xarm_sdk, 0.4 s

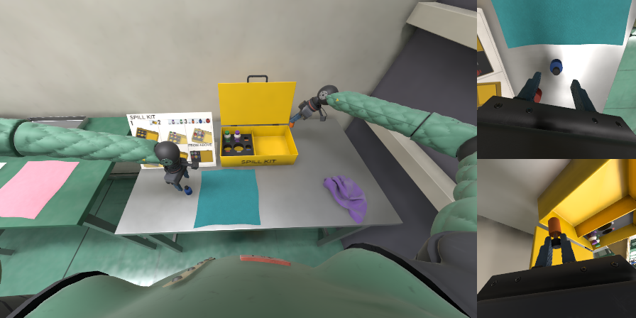R 838 -384 174, 27 47 -84, -83 55 5, 16. L 523 212 107, 0 0 -100, -95 31 0, 59. Base. Head -5 52. Camera 138 -9 752, 61 -5 -79, -9 -100 0
right.set_servo_cartesian([838.0, -383.7, 173.8, 176.9, 32.5, -125.2])
right.set_gripper_position(127)
left.set_servo_cartesian([522.9, 212.5, 107.1, -179.9, -0.1, -108.2])
left.set_gripper_position(456)
base.move(0.0, 0.0, 0.0)
head.move(-5.2, 51.8)

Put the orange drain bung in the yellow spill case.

right.set_servo_cartesian([838.0, -305.4, 177.9, 177.6, 32.2, -143.0])
right.set_gripper_position(80)
left.set_servo_cartesian([522.8, 212.3, 107.2, -180.0, -0.1, -108.2])
